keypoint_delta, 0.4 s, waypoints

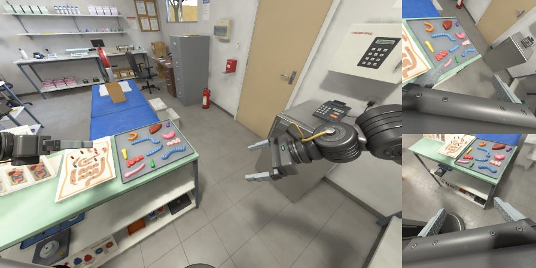R 165 350 281, -69 67 27, 31 -7 95, 110. L -384 288 295, 39 63 67, 92 -29 -26, 110. Base. Head 8 40. Camera 1502, 0 64 77, 100 0 0

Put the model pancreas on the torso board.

R499500500 L498501500 B528502578
